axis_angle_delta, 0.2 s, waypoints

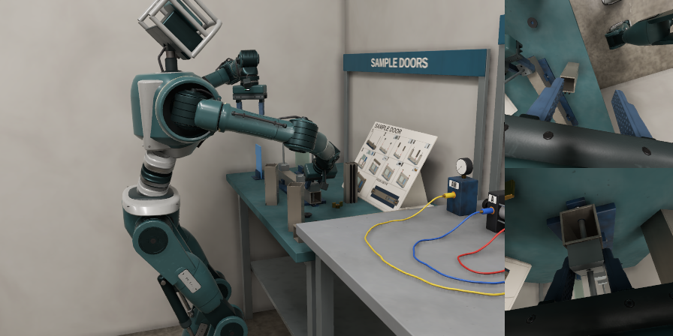R 518 78 77, 0 71 -70, -100 0 0, 37. L 299 100 330, 0 0 -100, -85 53 0, 65. Base. Camera -104 -1542 546, 23 95 -22, 97 -25 -4

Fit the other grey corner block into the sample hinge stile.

right position: 0.0 0.0 0.0; gripper: 2.7
left position: 0.0 0.0 0.0; rotation: -0.03 0.00 1.00 0.3
